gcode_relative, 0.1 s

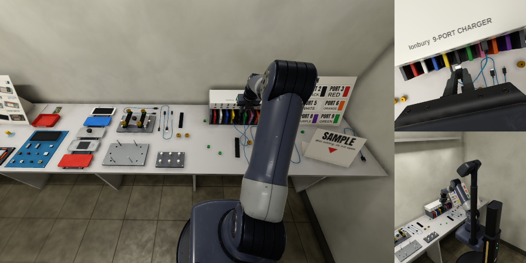R 648 -110 928, 23 -1 -97, -1 -100 1, 15. Base. Head 0 52. Camera 17 153 1541, 61 0 -79, 0 -100 0

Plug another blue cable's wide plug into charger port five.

G91 G1 X0.0 Y0.0 Z0.0 A0.0 B0.0 C0.0 S0.0
